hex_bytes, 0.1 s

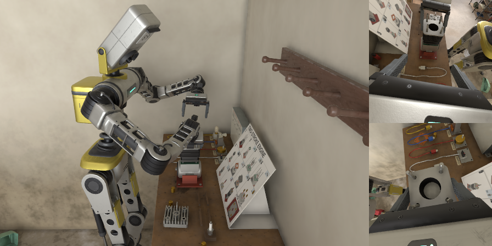R 28 658 1303, -1 74 67, 100 0 1, 94. L 56 579 1510, -12 64 -76, -99 0 16, 110. Base. Camera 830, 0 38 92, 100 -1 0

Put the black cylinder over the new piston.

7E17F481F80080080046A800800800800800800000800800800
